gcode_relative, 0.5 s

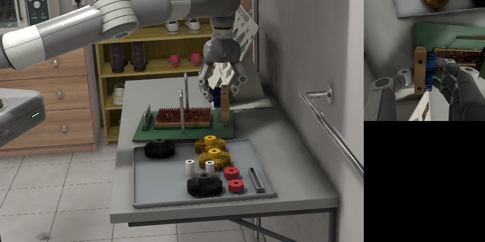R 545 526 113, -5 0 -100, -95 -29 5, 40, tips 0 -33 175, 30 31 178, 0 31 178, -30 31 178. Camera 1124 -1166 690, -37 86 -35, 93 37 -5

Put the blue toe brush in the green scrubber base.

G91 G1 X0.0 Y-0.1 Z-4.8 A0.0 B0.0 C0.0 S25.4
